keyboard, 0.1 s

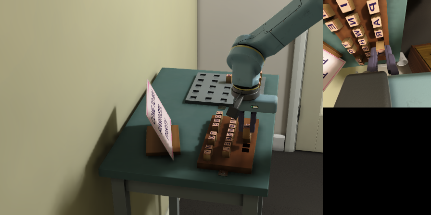R 187 623 1068, 0 100 0, 97 0 -24, 16. Camera 1516, -2 47 89, 100 4 0

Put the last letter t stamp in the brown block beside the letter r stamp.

> f6 x10
